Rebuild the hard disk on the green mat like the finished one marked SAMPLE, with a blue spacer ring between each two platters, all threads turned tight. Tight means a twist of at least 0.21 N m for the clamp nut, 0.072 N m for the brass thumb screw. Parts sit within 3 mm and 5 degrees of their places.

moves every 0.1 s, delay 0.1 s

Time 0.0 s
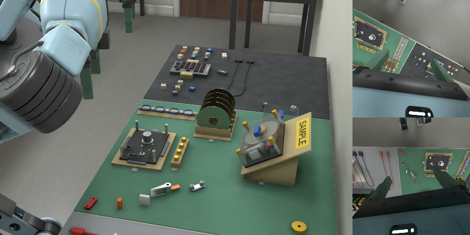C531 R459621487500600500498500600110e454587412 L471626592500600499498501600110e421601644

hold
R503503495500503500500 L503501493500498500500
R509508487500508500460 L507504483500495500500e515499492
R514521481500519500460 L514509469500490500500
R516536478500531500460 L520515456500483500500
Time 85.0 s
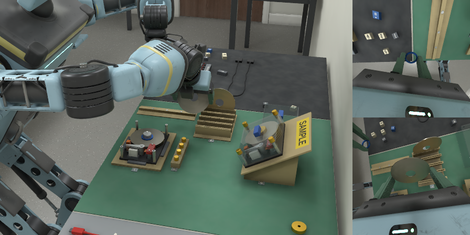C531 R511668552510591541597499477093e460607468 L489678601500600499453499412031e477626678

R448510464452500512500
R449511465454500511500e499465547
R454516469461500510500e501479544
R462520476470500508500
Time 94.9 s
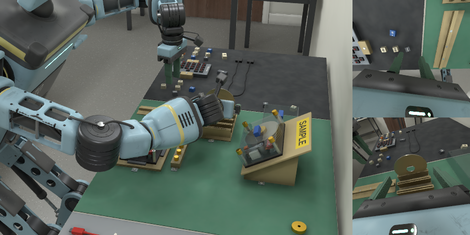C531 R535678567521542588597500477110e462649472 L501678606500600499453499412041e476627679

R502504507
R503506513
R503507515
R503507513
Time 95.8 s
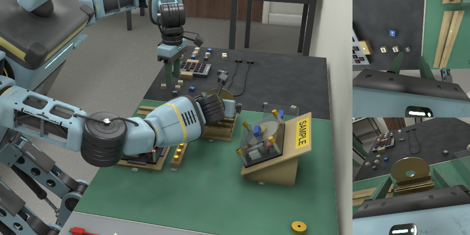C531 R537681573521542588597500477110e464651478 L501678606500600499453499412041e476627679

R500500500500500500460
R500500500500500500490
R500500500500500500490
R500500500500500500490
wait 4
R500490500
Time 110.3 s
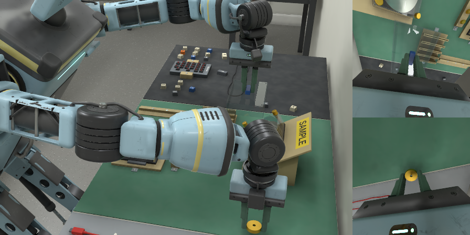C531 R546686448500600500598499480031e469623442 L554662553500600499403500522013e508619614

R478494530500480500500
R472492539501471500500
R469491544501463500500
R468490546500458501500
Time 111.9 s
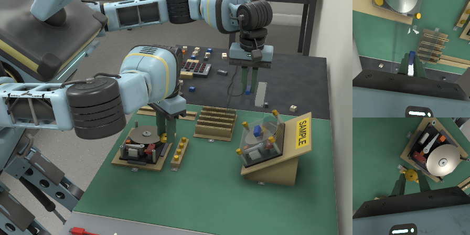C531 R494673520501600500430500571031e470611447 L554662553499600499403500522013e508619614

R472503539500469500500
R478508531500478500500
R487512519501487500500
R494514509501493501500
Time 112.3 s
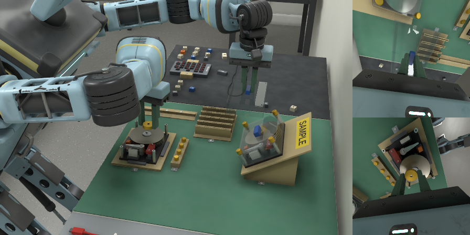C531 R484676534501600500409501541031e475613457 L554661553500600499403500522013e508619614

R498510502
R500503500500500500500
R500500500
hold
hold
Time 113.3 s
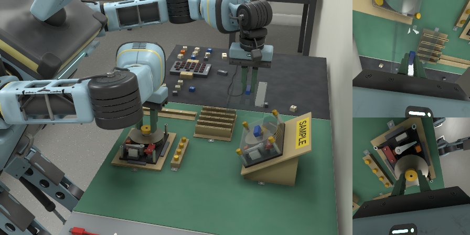C531 R484680534501600500408501539031e475615458 L554661553500600499403500522013e508619614

R500504500
R500504500
R499504500
hold
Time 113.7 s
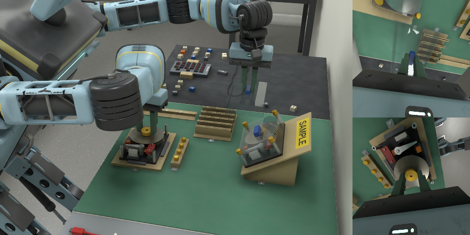C531 R484682535501600500408501539031e476616458 L554661553500600499403500522013e508619614

R500501500
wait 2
R500501500500524500500e500496503
R500501500500548500500
R500501500500556500500e499491503
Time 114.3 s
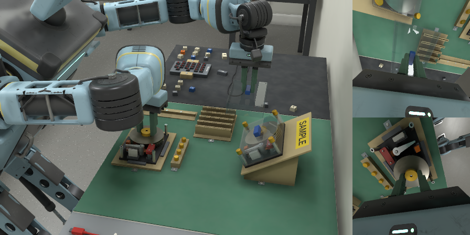C531 R484682535501600500421501561031e475615458 L554661553500600499403500522013e508618614

R500501500500557501500
R499501500500557501500
R499501500500557500500e499493502
R499501500500557500500
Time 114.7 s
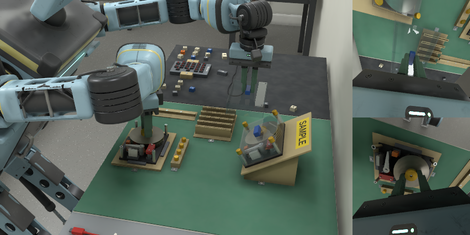C531 R484682534500600500495500600031e475611459 L554661553500600499403500522013e508619614

R499501501500557500500
R499501501500557500500e499492503
R499501501500557500500
R499501501500557500500e498490503
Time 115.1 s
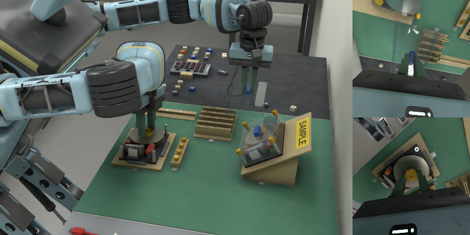C531 R484682534500600500573500568031e475608460 L554661553500600499403500522013e508618614

R499501501501557500500
R499501501500556500500e498490504
R500501501500557500500
R500501501500558500500e497487504
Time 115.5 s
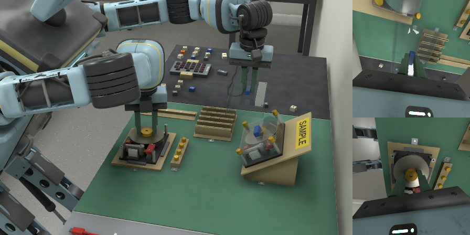C531 R484682534500600500599500489031e473604462 L554661553500600499403500522013e508619614

R500501501500557500500
R500501501500557500500
R500501501500557500500
R500501501500557500500e496486507
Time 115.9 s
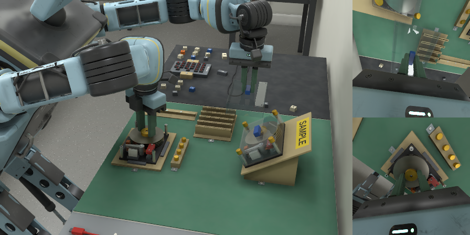C531 R484682534500600500555500417031e472599463 L554661553500600499403500522013e508619614

R500501501500557500500
R500501500500558500500
R500501500500558500500
R500501500500557500500e494483512
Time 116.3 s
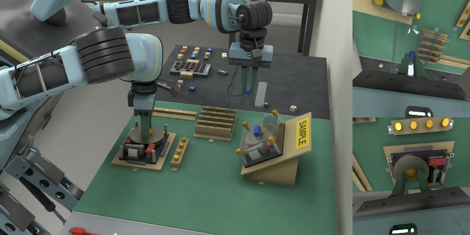C531 R484682535500600501472501404031e470593466 L554661553500600499403500522013e508619614

R500501500499557500500
R500501500499557500500
R499501500500553500500
R499501500500532500500
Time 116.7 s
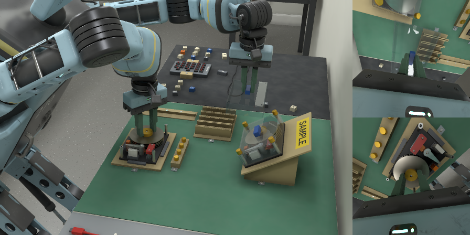C531 R484682535501600500409501459031e467585472 L554661553500600499403500522013e508619614

R499501500500511500500
hold
hold
R500500500500500500500
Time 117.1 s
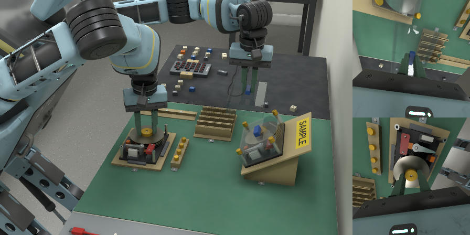C531 R484682535501600500402501478031e466584472 L554661553500600499403500522013e508619614

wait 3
R500500500500475500510
R499501500500450500508e512526482
R500501500500443500500
R501501500500444500500
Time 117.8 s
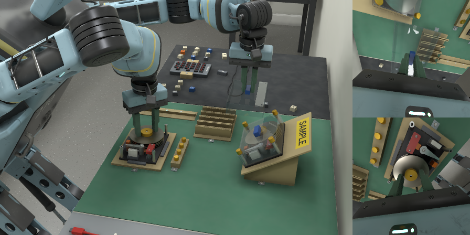C531 R484682535500600501424501435039e470592467 L554661553500600499403500522013e508618614

R501500501500443499500
R500500500500442500500
R500500499500443500500
R500500500500443500500e503511495
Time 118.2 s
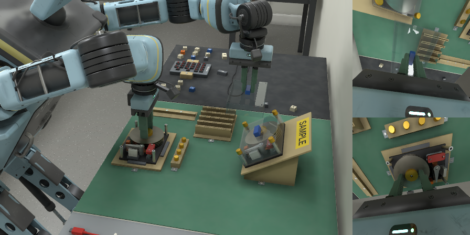C531 R484683535500600500500500400039e472599463 L554661553500600499403500522013e508618614

R499500500500443500500
R500500500500443500500
R500500500500443500500e502509495
R500500500500443500500
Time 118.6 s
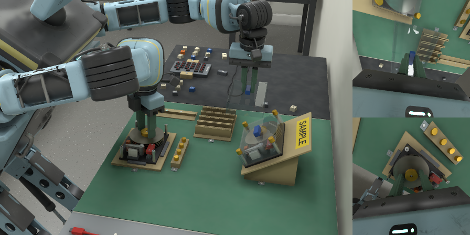C531 R484682535500600500576500436039e474604461 L554661553500600499403500522013e508619614

R500500501500442500500
R500500500500443500500e502509498
R500500500500443500500
R500500500500443500500
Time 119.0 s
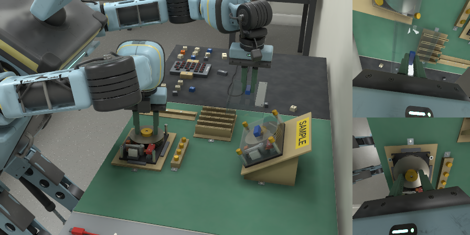C531 R484682535501600500599500517039e475608460 L554661553500600499403500522013e508618614

R500501500500442500500e501507496
R500500500500442500500
R500500500500443500500
R500500500500444500500e501507498
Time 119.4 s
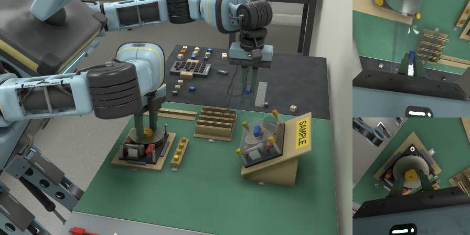C531 R484682535501600500550500587039e475612459 L554661553500600499403500522013e508618614

R500500500500443500500
R500500500500442500500
R500501500500443500500e501506500
R500500500500443500500
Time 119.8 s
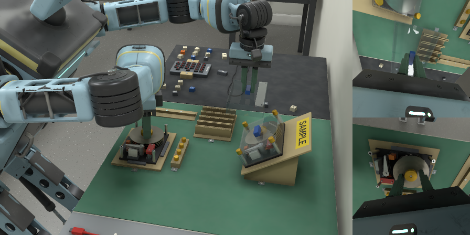C531 R484683535501600500465500594039e476615458 L554661553500600499403500522013e508618614

R500500500500443500500
R500500500499451500461
R500500500499492500500e501498501
R500500500500536500500
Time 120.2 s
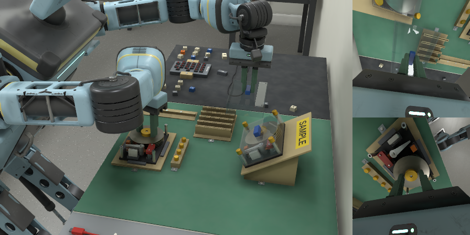C531 R484683535501600500412501548032e476617458 L554662553500600499403500522013e508618614

R500500500500555500500e499493501
R500500500500559500500
R500500500500559500500
R500500500500559500500e499493502
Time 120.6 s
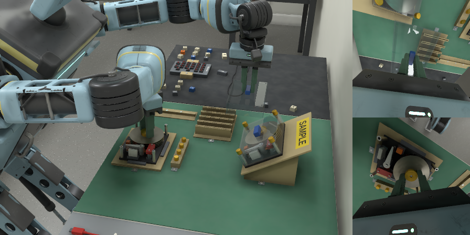C531 R484683534500600500474500597032e476615459 L554661553500600499403500522013e508618614

R500500500500559500500
R500500500500559500500e499492503
R500500501500559500500
R500500501500559500500
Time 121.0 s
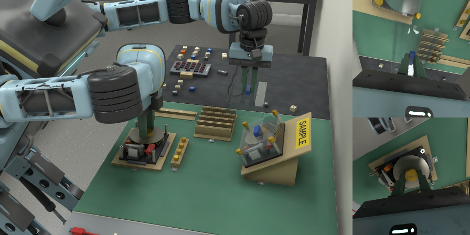C531 R484683534500600500559500580032e475611459 L554661553500600499403500522013e508618614

R500500500500559500500e498490503
R500500500500559500500
R500500500500559500500
R500500500500560500500e498489504
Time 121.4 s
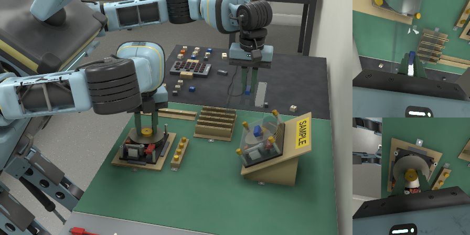C531 R484683534500600501600500504032e474607460 L554662553500600499403500522013e508619614

R500500501500559500500
R500500501500559500500
R500500500500558500500e497488505
R500500500500559500500
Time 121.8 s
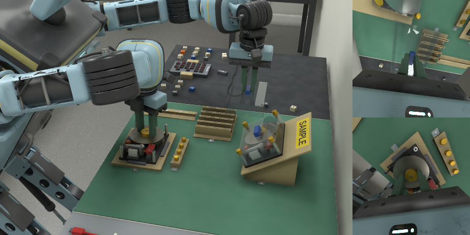C531 R484683535501600501566500424032e473602462 L554662553500600499403500522013e508619614

R500500500500560500500
R500500500500559500500
R500500500500559500500e496485508
R500500500500559500500
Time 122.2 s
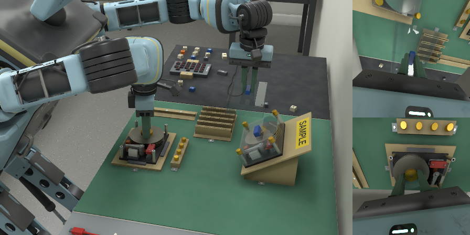C531 R484683535501600500481501402032e472597465 L554661553500600499403500522013e508618614

R500500500500558500500
R500500500500558500500e495486510
R500500500500559500500
R500500500500555500500
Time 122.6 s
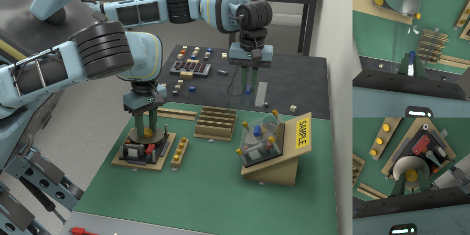C531 R484683535501600500412501453032e469590468 L554662553500600499403500522013e508619614

R500500500500534500500
R500500500500512500500
hold
hold
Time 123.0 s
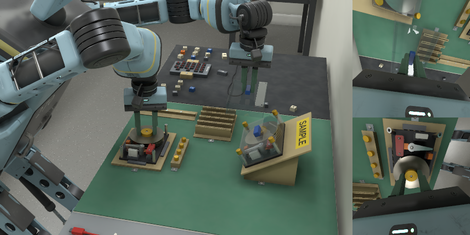C531 R484683535501600500400501493032e468588470 L554661553500600499403500522013e508618614

R500500500500477500510e502504497
R500500500500454500507
R500500500500446500500
R500500500500445500500
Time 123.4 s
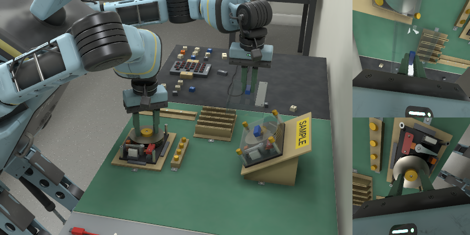C531 R484683535501600500413501451042e470592467 L554661553500600499403500522013e508618614

R500500500500444500500
R500500500500445500500e504513494
R500500500500445500500
R500500500500445500500
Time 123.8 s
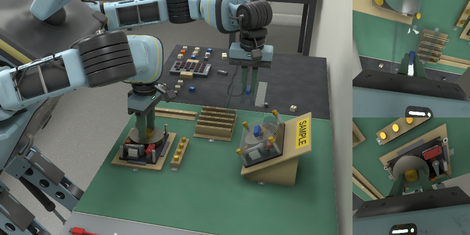C531 R484683535501600500479500402039e472599464 L554662553500600499403500522013e508619614

R500500500500445500500e503511495
R500500500500446500500
R500500500500445500500
R500500501501445500500e502509497
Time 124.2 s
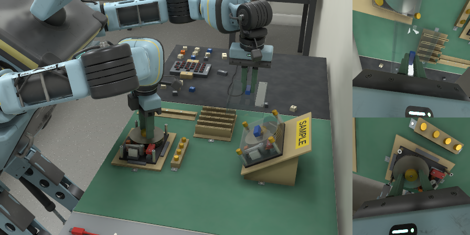C531 R484683535500600500558500419039e474604462 L554661553500600499403500522013e508618614

R500501500500445500500
R500500500500445500500
R500500500500445500500
R500500500500445500500e501506497
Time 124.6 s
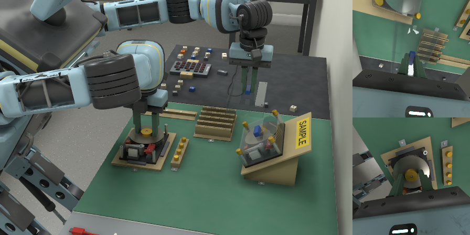C531 R484683535500600500599500489039e475608460 L554661553500600499403500522013e508618614

R499500500500445500500
R499500500500445500500
R500500500500445500500e501506498
R501500500500445500500
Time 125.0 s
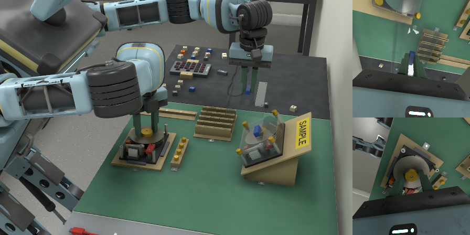C531 R484683535501600500574499567039e475611459 L554661553500600499403500522013e508619614

R500500500500446500500
R500500500500446500500
R500500500500445500500e501506499
R500501500500445500500
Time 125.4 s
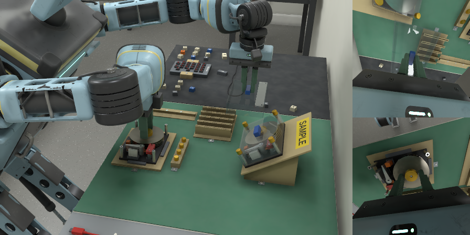C531 R484683535500600500501500600039e475615459 L554661553500600499403500522013e508618614

R500500500500445500500e501505501
R500500500500445500500
R500500500500445500500
R500500500500453500461e501501500
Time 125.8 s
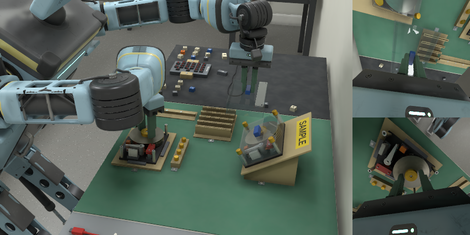C531 R484683535500600500426500567039e476617458 L554661553500600499403500522013e508618614

R500500500500492500500
R500500500500533500500
R500500500500554500500
R500500500500559500500
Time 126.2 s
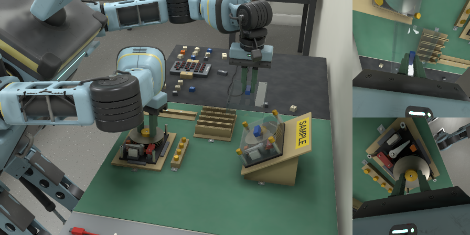C531 R484683535500600500431500572031e476616458 L554661553500600499403500522013e508618614

R500500500500559500500e499492502
R499500500500559500500
R499500500500559500500
R499500500500559500500e499491504
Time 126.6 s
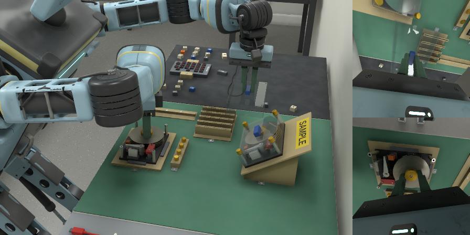C531 R484683535501600500513499599031e475614459 L554662553500600499403500522013e508619614

R499500500500560500500
R499500500500559501500
R499500500500559501500e499493503
R500500501500559500500
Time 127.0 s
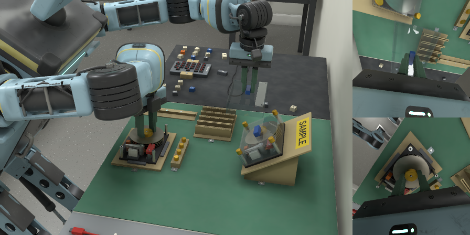C531 R484683534501600500586499551031e475610460 L554661553500600499403500522013e508619614

R500500501500559500500
R500500501500558500500e498489503
R500500501500558500500
R500500501500559500500
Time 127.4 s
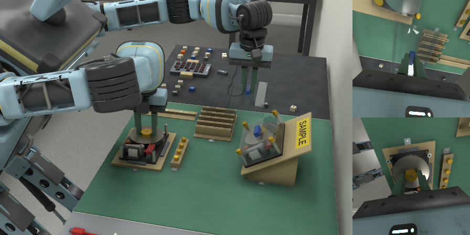C531 R484683534501600500594499465031e474606461 L554661553500600499403500522013e508619614

R500500500500559500500e497488502
R500500500500559500500
R500500500500559500500
R500500500500559500500e497488505
